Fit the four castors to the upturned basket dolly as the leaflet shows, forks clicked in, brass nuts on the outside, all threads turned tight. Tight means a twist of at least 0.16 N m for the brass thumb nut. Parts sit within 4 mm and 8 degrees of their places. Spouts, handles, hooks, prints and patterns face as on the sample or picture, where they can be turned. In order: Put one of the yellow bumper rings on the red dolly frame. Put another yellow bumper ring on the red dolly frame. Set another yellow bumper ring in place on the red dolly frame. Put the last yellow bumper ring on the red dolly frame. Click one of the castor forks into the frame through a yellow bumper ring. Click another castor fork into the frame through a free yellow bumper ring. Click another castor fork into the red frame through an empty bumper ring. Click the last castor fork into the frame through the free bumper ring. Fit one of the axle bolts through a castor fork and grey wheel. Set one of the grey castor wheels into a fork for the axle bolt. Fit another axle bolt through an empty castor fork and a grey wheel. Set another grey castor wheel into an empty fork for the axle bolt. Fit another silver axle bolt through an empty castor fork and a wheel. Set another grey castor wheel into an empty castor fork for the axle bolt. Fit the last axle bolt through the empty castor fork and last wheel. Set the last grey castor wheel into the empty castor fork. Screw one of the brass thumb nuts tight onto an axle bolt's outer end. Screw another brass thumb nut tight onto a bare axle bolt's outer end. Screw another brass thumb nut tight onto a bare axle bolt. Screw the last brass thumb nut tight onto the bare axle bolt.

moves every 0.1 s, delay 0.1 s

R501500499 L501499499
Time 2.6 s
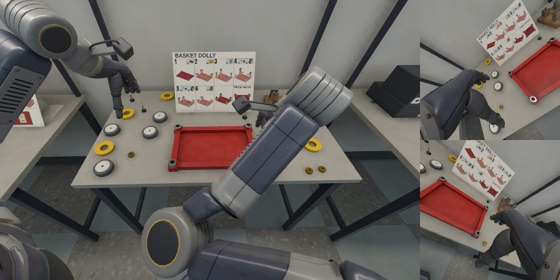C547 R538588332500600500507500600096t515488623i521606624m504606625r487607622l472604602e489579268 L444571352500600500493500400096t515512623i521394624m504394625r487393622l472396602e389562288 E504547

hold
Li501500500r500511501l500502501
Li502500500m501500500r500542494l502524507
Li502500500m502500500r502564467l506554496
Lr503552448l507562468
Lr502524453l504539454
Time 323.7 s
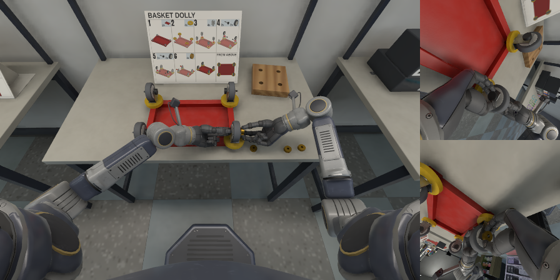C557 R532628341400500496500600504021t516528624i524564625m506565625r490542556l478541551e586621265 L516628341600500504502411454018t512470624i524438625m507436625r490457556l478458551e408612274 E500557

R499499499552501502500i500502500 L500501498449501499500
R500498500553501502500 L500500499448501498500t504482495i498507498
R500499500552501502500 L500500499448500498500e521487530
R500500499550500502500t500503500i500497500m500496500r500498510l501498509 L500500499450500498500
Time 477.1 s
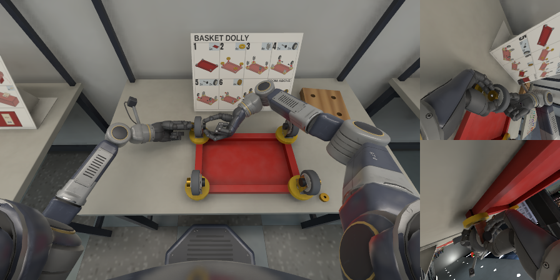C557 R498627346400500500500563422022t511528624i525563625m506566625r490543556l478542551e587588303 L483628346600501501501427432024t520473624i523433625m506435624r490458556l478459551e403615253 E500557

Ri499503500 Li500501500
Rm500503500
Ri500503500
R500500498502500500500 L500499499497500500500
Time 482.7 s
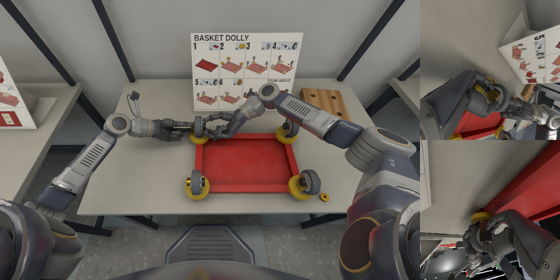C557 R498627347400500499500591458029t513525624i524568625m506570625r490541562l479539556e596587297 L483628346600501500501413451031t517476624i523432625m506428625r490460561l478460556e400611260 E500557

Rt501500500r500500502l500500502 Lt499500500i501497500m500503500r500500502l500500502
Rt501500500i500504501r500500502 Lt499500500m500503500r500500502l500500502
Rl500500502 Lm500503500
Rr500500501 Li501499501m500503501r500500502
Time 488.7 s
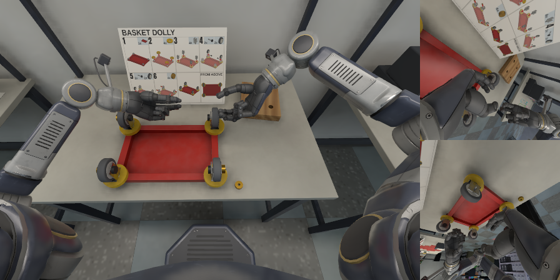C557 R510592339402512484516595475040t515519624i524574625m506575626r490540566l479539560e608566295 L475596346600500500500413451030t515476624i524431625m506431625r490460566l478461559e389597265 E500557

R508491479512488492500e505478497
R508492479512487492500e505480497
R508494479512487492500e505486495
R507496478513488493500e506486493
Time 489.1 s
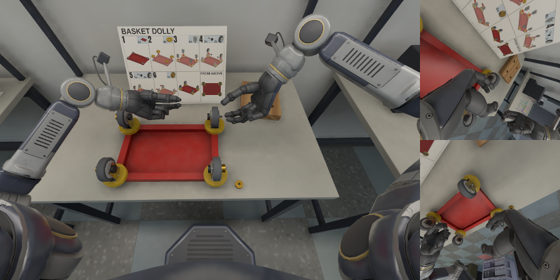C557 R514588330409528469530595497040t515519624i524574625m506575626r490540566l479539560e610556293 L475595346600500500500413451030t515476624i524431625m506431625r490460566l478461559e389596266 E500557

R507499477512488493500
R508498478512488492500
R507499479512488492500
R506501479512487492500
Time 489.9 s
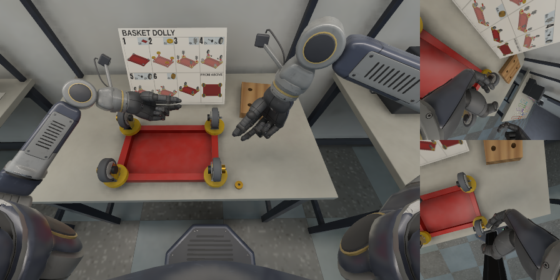C557 R521592312434561456543579544040t515519624i524574625m506575626r490540566l479539560e614547288 L475597346600500500500413451030t515476624i524431625m506431625r490460566l478461559e389597265 E500557

R501520491512488492500e495492504
R501521491512488492500
R501521491513488492500
R501520491513488493500
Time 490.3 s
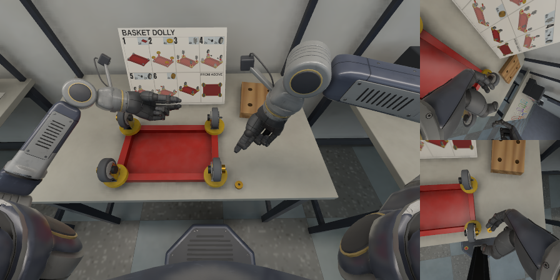C557 R522601309450576458541563565040t515519624i524574625m506575626r490540566l479539560e612545289 L475596346600500500500413451030t515476624i524431625m506431625r490460566l478461559e389597265 E500557

R501520491512488493500
R501521491512488492500
R502521491512488492500
R502521490513488492500e486495513
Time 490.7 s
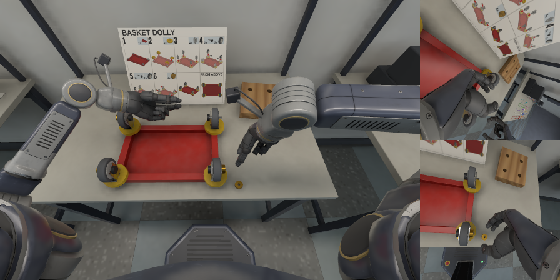C557 R523610306464586464535548581040t515519624i524574625m506575626r490540566l479539560e609544293 L475596346600500500500413451030t515476624i524431625m506431625r490460566l478461559e389597265 E500557

R502522490513488492500e482497516
R501522490512488492500e481502519
R501521490512488492500e477507521
R502521491513488492500e474511522
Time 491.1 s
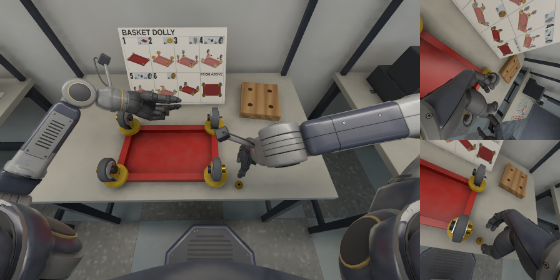C557 R525621302483596478521525594040t515519624i524574625m506575626r490540566l479539560e602543300 L475596346600500500500413451030t515476624i524431625m506431625r490460566l478461559e389597266 E500557

R502522491512489493500e472514522
R501523491511489494500
R501522493509491495500
R501520495507494496500
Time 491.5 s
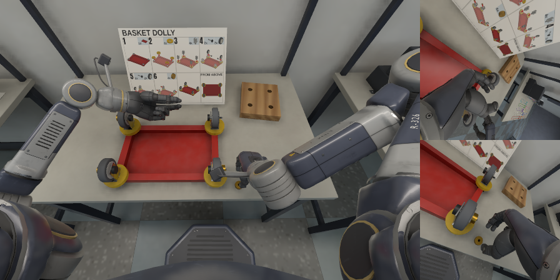C557 R526631299496600494505507600040t515519624i524574625m506575626r490540566l479539560e590549309 L475597346600500500500413451030t515476624i524431625m506431625r490460566l478461559e389597265 E500557

R501515497e487513507
R500510498501499499500
R500505499
hold
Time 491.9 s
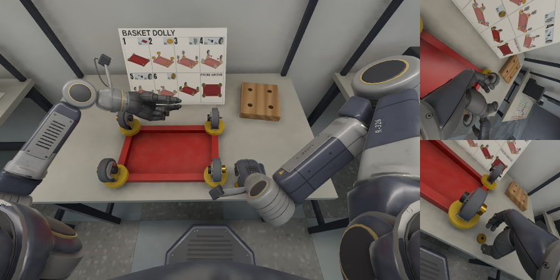C557 R526638298500600500500500600040t515519624i524574625m506575626r490540566l479539560e584556312 L475597346600500500500413451030t515476624i524431625m506431625r490460566l478461559e389597265 E500557

hold
R501499499
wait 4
R500503499
R501507499
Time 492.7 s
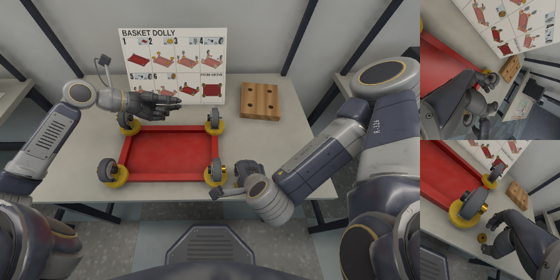C557 R526639298500600500500500600040t515519624i524574625m506575626r490540566l479539560e583556312 L475597346600500500500413451030t515476624i524431625m506431625r490460566l478461559e389597265 E500557

R501512499
R501514499501500500500
R501512499
R500509499e497504502
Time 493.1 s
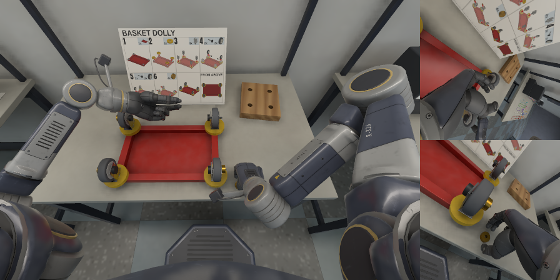C557 R526644298500600500500500600040t515519624i524574625m506575626r490540566l479539560e583560313 L475597346600500500500413451030t515476624i524431625m506431625r490460566l478461559e389597265 E500557

R500505499
hold
hold
Rt500505500i500495500m500494500
hold
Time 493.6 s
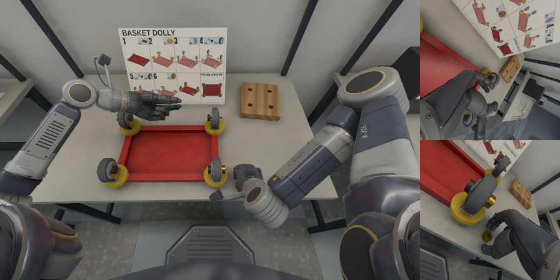C557 R526646298500600500500500600040t515519624i524574625m506575626r490540566l479539560e582562313 L475597346600500500500413451030t515476624i524431625m506431625r490460566l478461559e389597265 E500557

Rt500505500i500495500
Rt500505500i500495500m500494500
Ri500495500m500495500
Rt500505500i500495500m500494500
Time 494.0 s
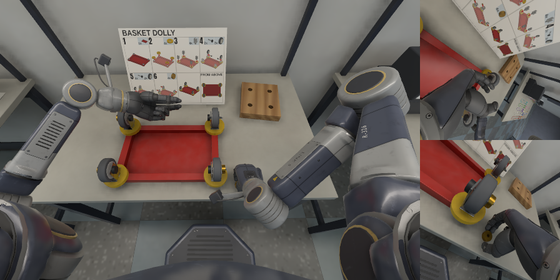C557 R526646298500600500500500600028t515524624i524567625m506567626r490540566l479539560e582562313 L475597346600500500500413451030t515476624i524431625m506431625r490460566l478461559e389597265 E500557

Rt500505500i500495500m500494500
Rt500506500i500495500m500494500
Rt500501500i500497500m500499500
Rt501508498i499497499m500497498
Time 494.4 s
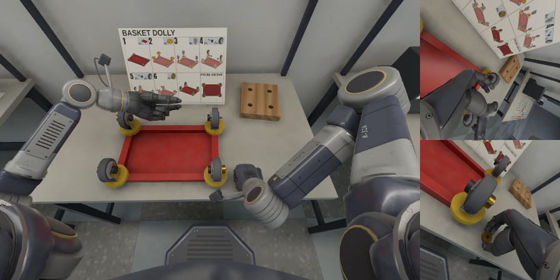C557 R526646298500600500500500600021t515525625i524562626m506562626r490540566l479539560e582562313 L475597346600500500500413451030t515476624i524431625m506431625r490460566l478461559e389597265 E500557

Rt501515496i498495498m500494497r500500497l500500497
Rt502520494i498493497m500492496
Ri499492497r500500497
Ri499491497m499491496r500500497l501500498
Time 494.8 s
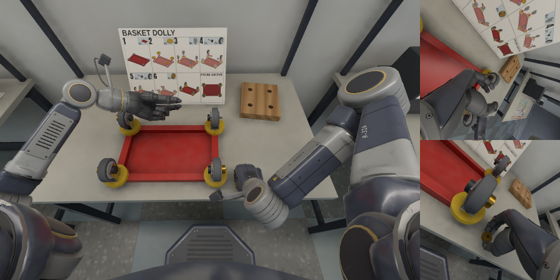C557 R526646298500600500500500600019t515527624i524562625m507561625r490540563l479539557e582562313 L475597346600500500500413451030t515476624i524431625m506431625r490460566l478461559e389597265 E500557

Rr500500497l501501498
Rl501501498
Rr500500497l500500498
Re508506497
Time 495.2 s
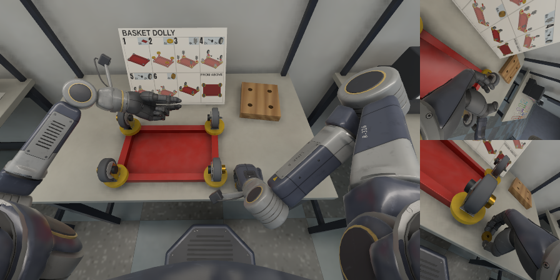C557 R526646298500600500500500600019t515528624i524562625m506561625r490540560l479540555e582562313 L475597346600500500500413451030t515476624i524431625m506431625r490460566l478461559e389597265 E500557

Rr500501497l500500498e523522488
Re531532481
Re531535476
Rr499501499l500501499e528536473
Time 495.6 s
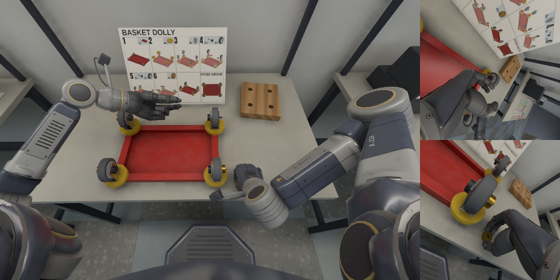C557 R526646298500600500500500600019t515528624i524562625m506561625r490541557l479540553e589569308 L475596346600500500500413451030t515476624i524431625m506431625r490460566l478461559e389597265 E500557

Re525536470
Re522535467
Rt501518495i498490497r500502499l500501499e518534465
R500498500e512526472 L501497499499500500500t500501500i500499500m500499500
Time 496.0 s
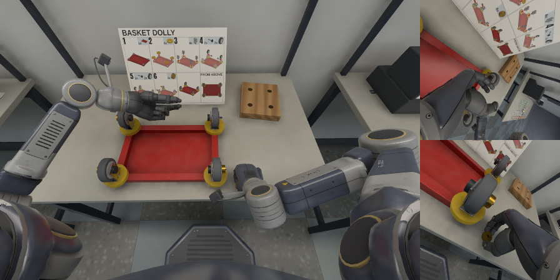C557 R526646298500600500500500600019t515528624i524562625m506561625r490541557l478541552e600585295 L475597346600500500500413451030t515476624i524431625m506431625r490460566l478461559e389597265 E500557

R500495499e505512487 L501491499497500500500
R500489500500500501500e503500498 L500481499494500500500
R500482500 L500469499490500500500
R501476502498501504500 L503462502486500500500
